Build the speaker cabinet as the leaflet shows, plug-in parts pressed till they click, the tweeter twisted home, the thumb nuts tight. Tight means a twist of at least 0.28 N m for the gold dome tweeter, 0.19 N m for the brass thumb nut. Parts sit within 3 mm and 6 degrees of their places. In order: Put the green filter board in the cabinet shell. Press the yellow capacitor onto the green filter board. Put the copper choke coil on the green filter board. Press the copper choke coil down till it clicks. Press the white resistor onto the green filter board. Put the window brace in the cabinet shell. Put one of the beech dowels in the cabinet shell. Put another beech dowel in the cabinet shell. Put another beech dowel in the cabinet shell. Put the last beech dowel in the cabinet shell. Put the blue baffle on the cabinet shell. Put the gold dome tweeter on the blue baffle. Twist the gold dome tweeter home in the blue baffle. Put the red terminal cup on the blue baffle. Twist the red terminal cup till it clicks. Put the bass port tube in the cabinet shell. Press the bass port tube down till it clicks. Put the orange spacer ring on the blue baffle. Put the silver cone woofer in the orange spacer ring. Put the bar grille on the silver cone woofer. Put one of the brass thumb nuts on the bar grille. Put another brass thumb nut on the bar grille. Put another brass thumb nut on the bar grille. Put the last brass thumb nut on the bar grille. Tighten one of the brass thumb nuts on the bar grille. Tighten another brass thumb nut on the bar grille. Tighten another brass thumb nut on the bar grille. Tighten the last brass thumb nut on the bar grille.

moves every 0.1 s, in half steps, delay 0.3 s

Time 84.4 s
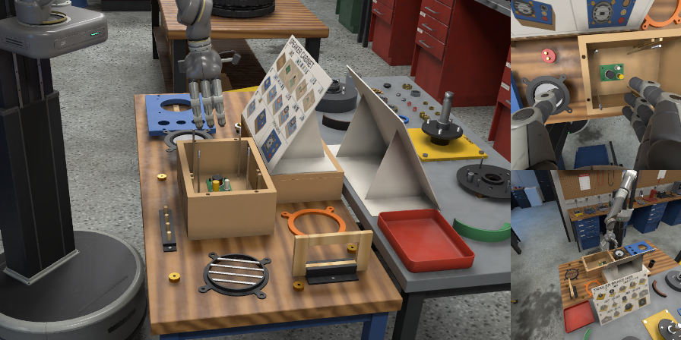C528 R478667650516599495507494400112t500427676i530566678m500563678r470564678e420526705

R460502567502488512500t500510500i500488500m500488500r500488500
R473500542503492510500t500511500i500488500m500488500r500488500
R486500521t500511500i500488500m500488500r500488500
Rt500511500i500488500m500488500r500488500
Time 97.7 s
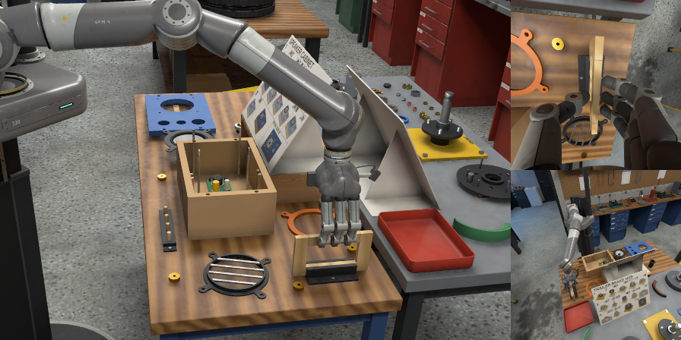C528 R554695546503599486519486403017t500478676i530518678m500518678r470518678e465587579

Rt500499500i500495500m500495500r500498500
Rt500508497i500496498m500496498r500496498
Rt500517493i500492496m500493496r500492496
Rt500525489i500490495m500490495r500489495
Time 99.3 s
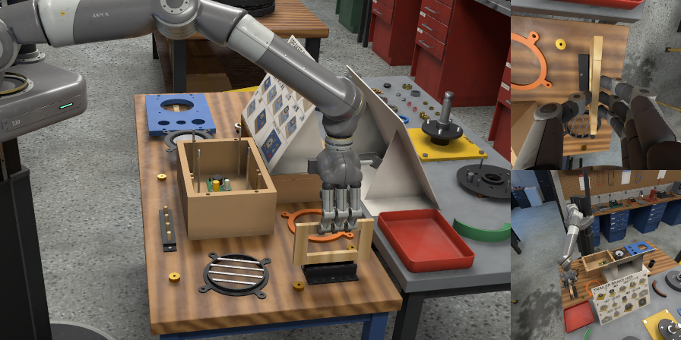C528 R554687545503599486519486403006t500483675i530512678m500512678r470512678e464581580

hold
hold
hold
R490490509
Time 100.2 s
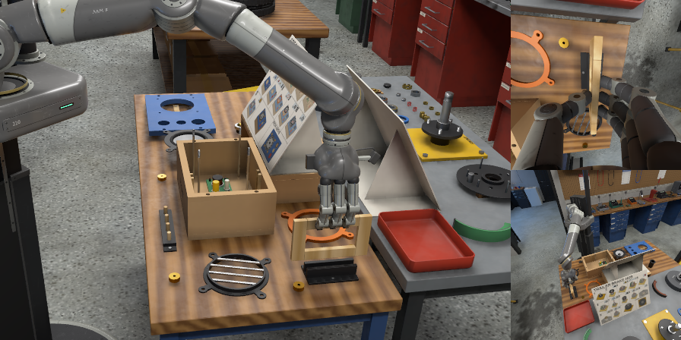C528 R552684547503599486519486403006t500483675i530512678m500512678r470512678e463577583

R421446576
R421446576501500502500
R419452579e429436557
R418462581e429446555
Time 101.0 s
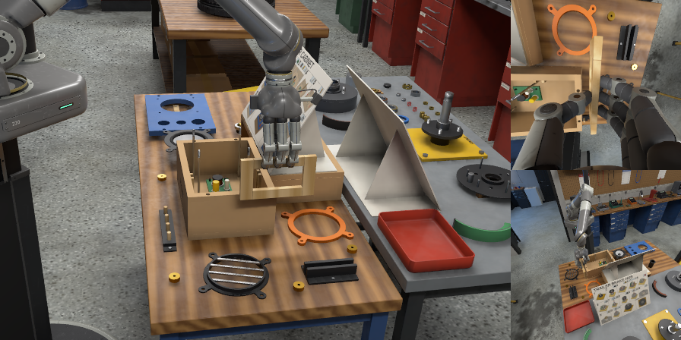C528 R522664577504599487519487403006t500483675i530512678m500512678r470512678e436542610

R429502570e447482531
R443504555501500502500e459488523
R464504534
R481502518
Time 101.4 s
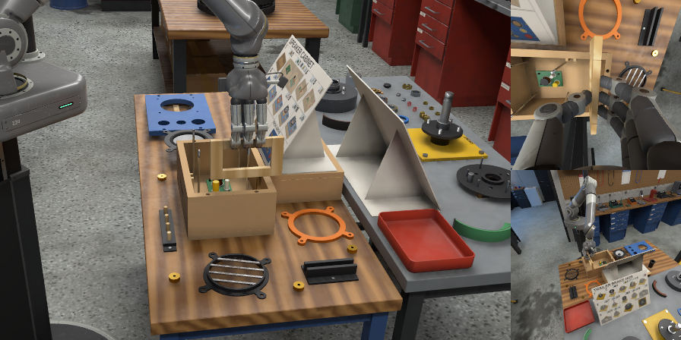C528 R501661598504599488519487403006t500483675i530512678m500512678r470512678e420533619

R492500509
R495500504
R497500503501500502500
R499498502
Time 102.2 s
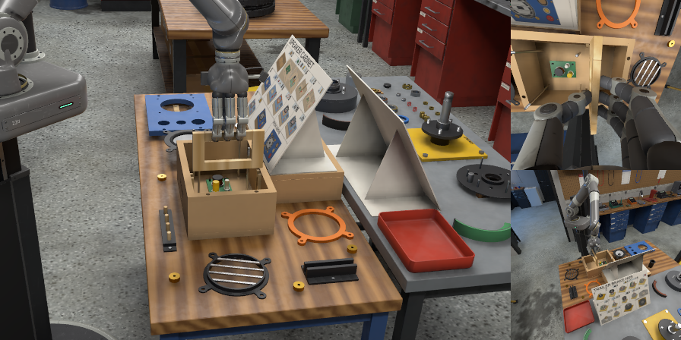C528 R492662607502599488520488403006t500483675i530512678m500512678r470512678e413531623

R500502506491500498500
R496504514483500499500
R494506523479500498500e482530543
R496506522479500498500e485528534
R497506518481500499500e486528531
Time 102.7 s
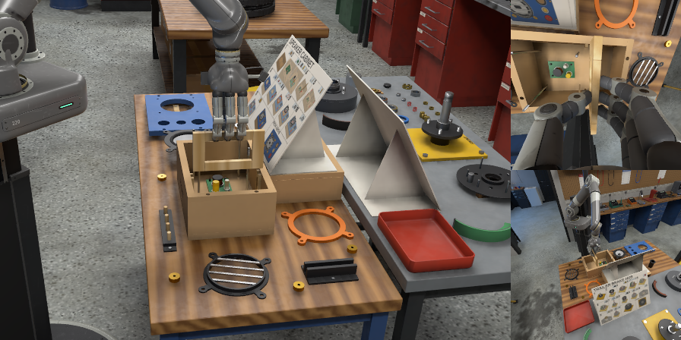C528 R491662608503599483519483403006t500483675i530512678m500512678r470512678e412532625

R499504511485500498500e490520524
R500502506491500498500e497508509
R499504502
R500504500e506498494
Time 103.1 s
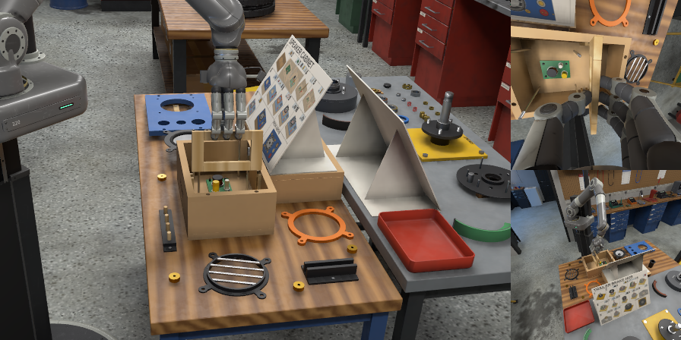C528 R491664612504595469519469407006t500483675i530512678m500512678r470512678e409539633

R500504500e506496494
R500504500e504500499
R502504499e504502499
hold
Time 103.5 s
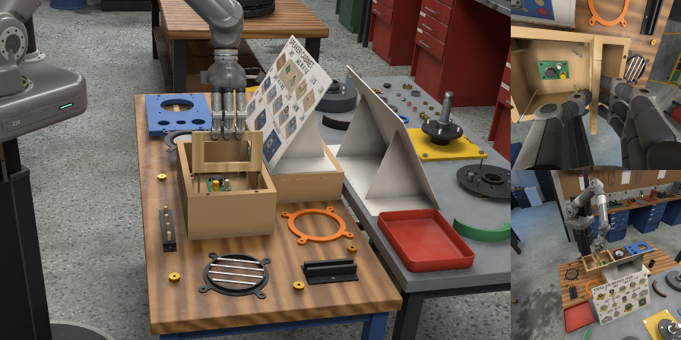C528 R491665613504594466519466408006t500483675i530512678m500512678r470512678e409540634

R502502499500500500500
R498504499499500498500
R496504499501500498500
R496504499501500498500
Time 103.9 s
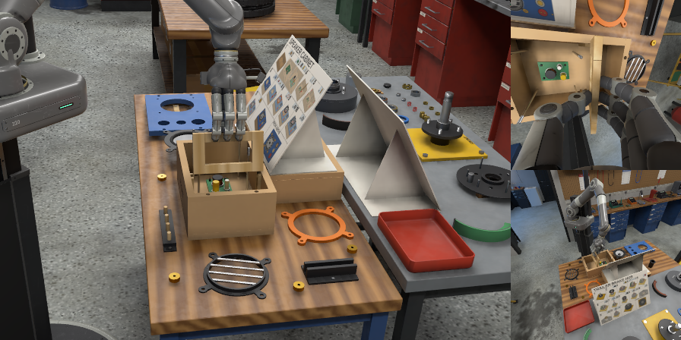C528 R491665613504594466519466408006t500483675i530512678m500512678r470512678e410540633

R497506497
R499506498
hold
R500504500
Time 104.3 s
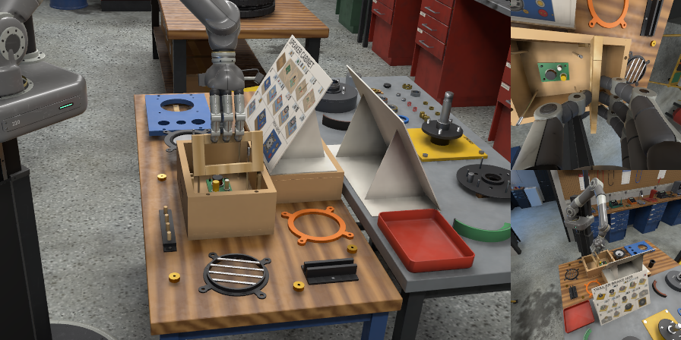C528 R490666613507594467518466408006t500483675i530512678m500512678r470512678e408539634

R501504502
hold
R502504499502500501500
R503504495505500503500
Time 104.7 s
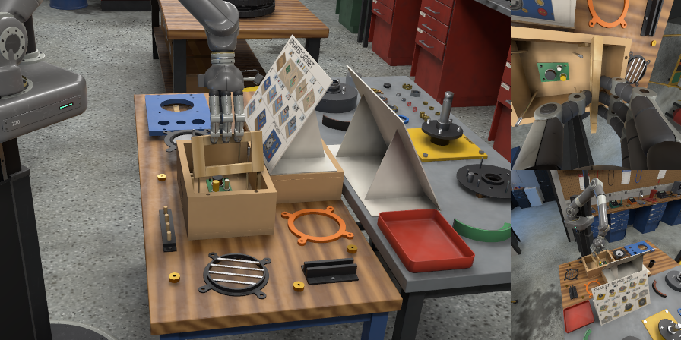C528 R490667613507594467518466408006t500483675i530512678m500512678r470512678e408540634

R503504489509498503500
R504506484514498504500
R505504482518500505500
R505502482520500504500
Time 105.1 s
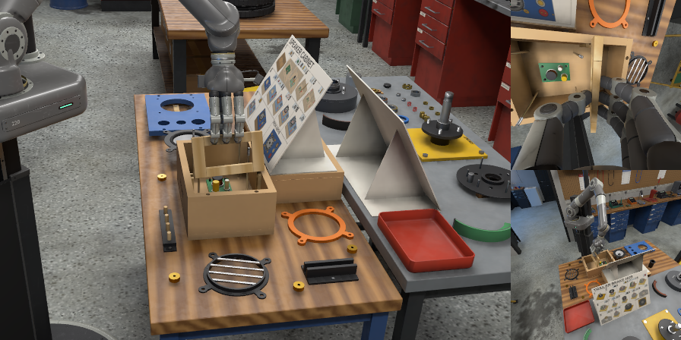C528 R490667612507595469518468407006t500483675i530512678m500512678r470512678e409539633

R506504484518500505500
R504504486514500506500
R503502491509500503500
R501502496505500503500
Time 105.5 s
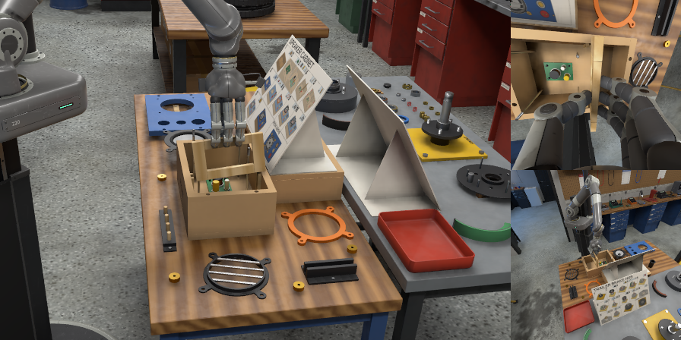C528 R491667609505598480519479404006t500483675i530512678m500512678r470512678e414533624

R499502498503500503500
hold
hold
hold
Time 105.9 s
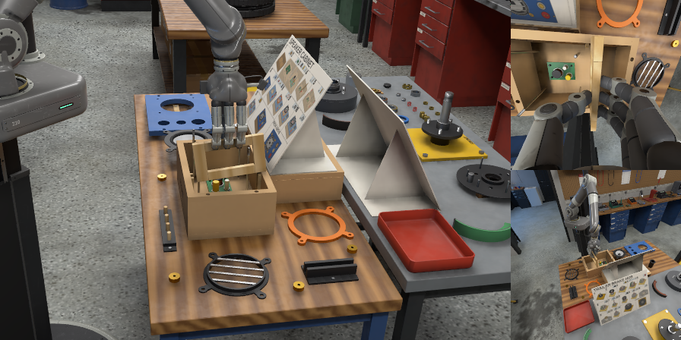C528 R491668607503599488519487403006t500483675i530512678m500512678r470512678e417531618

hold
R500490500
R500478500m500489496r500487494
R500474500
R500478500
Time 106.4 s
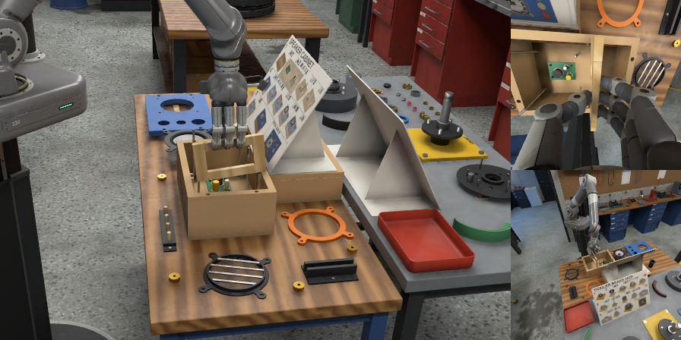C528 R491668607503599488519488403006t500483675i530512678m500512678r470512678e418531618

R499486498
R499492498
R500496500
hold
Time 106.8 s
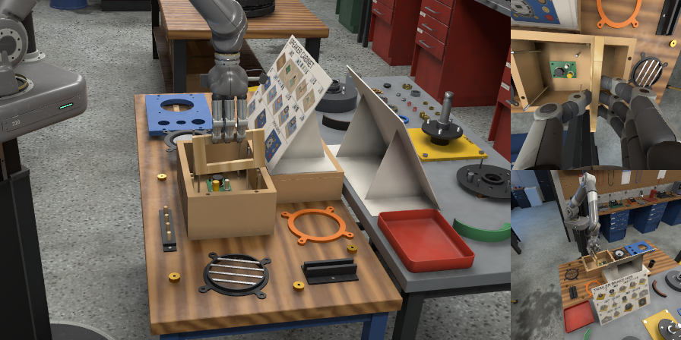C528 R491663607502599488519488403006t500483675i530512678m500512678r470512678e416529617

hold
hold
hold
R502500499501500504500
R502500499501500510500
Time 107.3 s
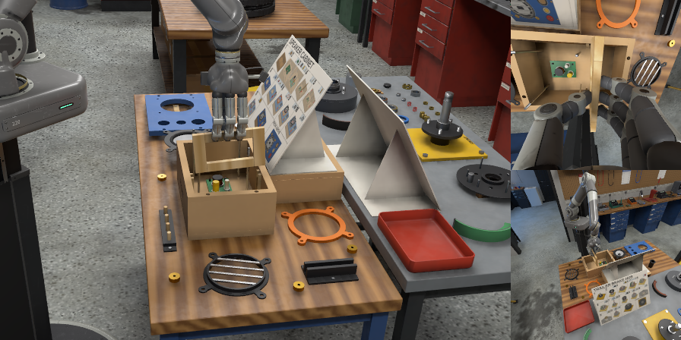C528 R491662607502599488519488403006t500483675i530512678m500512678r470512678e415528617

R502500499501500510500
R502500499500498506500
R500498500499498504500
R500498500
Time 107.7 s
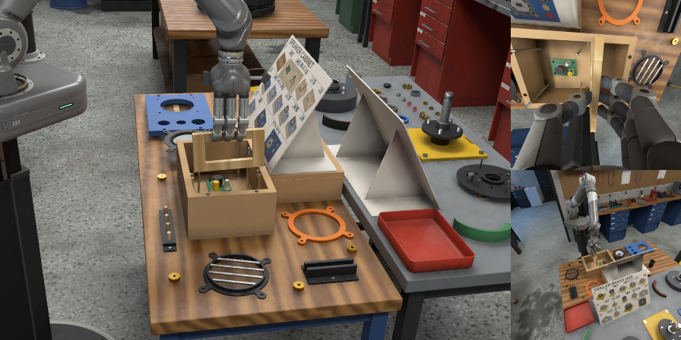C528 R492662607498599489520489403006t500483675i530512678m500512678r470512678e417529616

hold
hold
hold
R500500500
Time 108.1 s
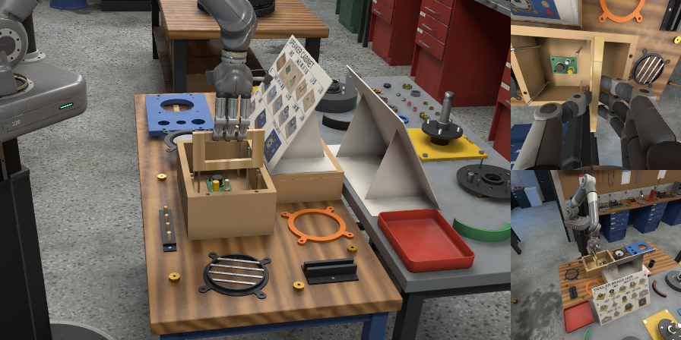C528 R492662607495599488521490403006t500483675i530512678m500512678r470512678e419530616

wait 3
R499500502496500501500
R498502509490500501500
R497504518481500499500
R495506525474500497500
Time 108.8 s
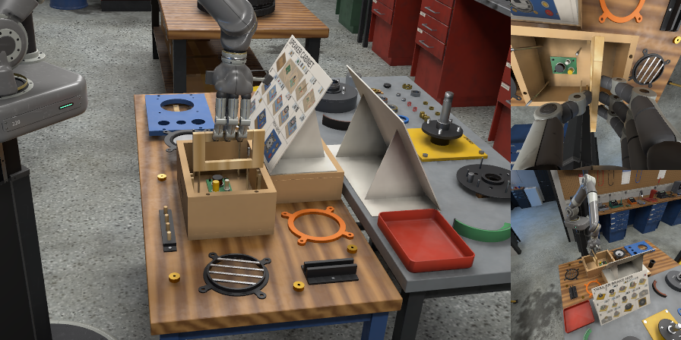C528 R492662607495599488521489403006t500483675i530512678m500512678r470512678e419531616

R495506525474500497500
R498506520476500497500
R500504513483500499500
R498504507489500499500
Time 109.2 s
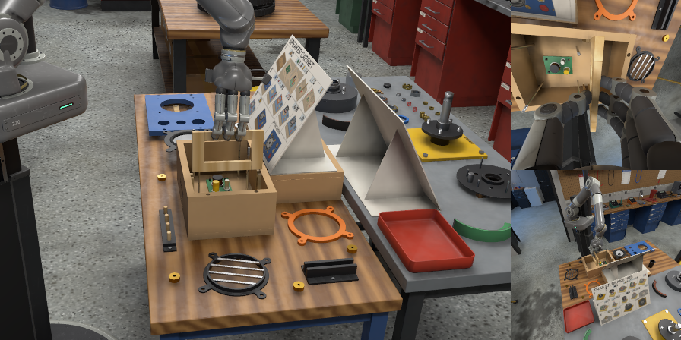C528 R491663611495596473521475406006t500483675i530512678m500512678r470512678e416536625

R499504502
R498506501
R500504500
R500504500
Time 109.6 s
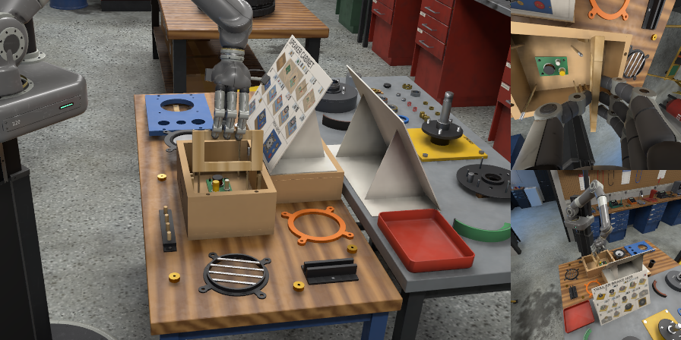C528 R491665613497593462520464409006t500483675i530512678m500512678r470512678e413542633

R504504499
R506502500
R504502501
R498504501501500498500
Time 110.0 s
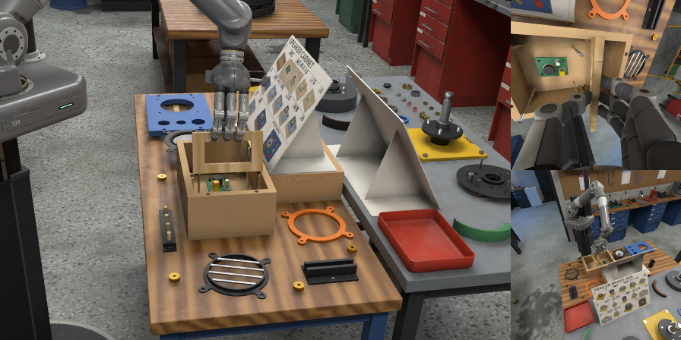C528 R491665613497593462520464409006t500483675i530512678m500512678r470512678e413543634

R496506499
R495504497501500498500
R497506497
R499508498
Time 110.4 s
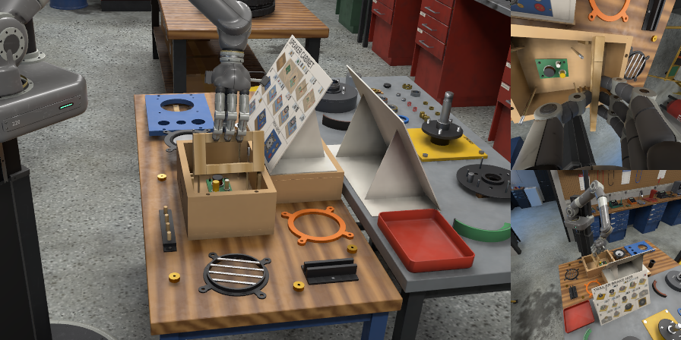C528 R491666614499593463520464409006t500483675i530512678m500512678r470512678e413543634

R498508501
hold
R499504504
hold
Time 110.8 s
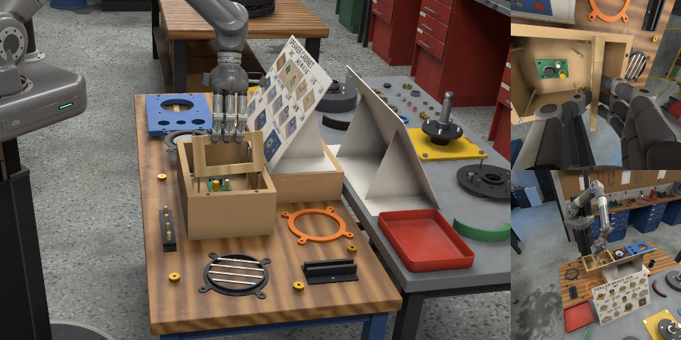C528 R491667613500593463519464409006t500483675i530512678m500512678r470512678e413543634

R500504500502500501500
R503504495505500503500
R504504486512498505500
R505506482516498506500
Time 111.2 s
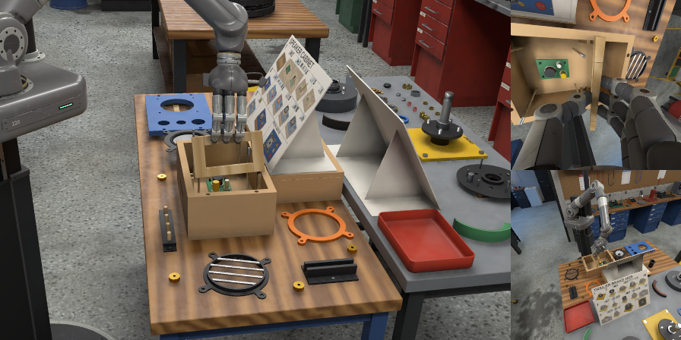C528 R491667614500593463519464409006t500483675i530513678m500512678r470512678e412543634

R506504477521500506500i500486494r500488495
R506502477523500508500
R506502477523500506500
R506502484518500505500
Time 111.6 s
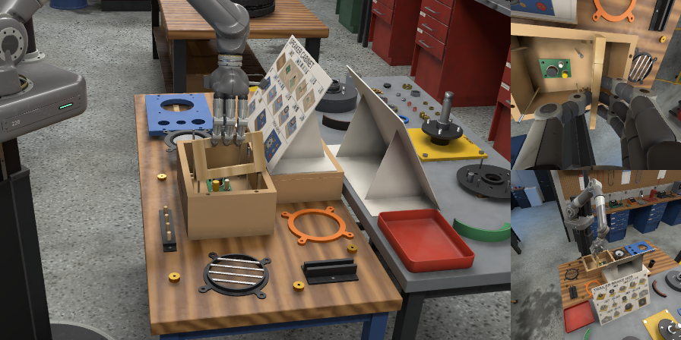C528 R491668611498596472520473406006t500483675i530513678m500512678r470512678e415540630

R503502491512500505500
R503502495507500502500
R501502498
hold
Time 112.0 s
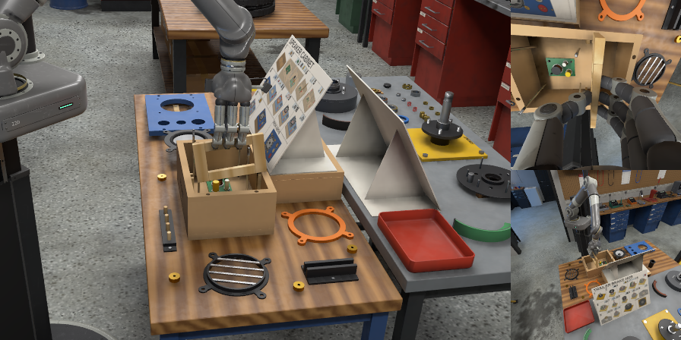C528 R492668608495599485520486403006t500483675i530512678m500512678r470512678e421534619

hold
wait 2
R502490499
R502478499
R499474498
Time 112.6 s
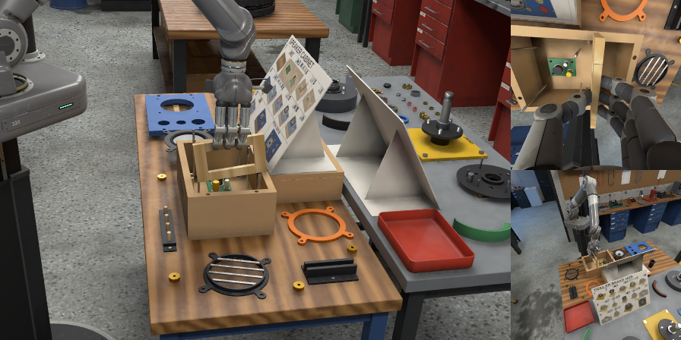C528 R492668607495599488520489403006t500483675i530512678m500512678r470512678e422533617

R499478498
R500486500501500502500
R500492500
R500496500
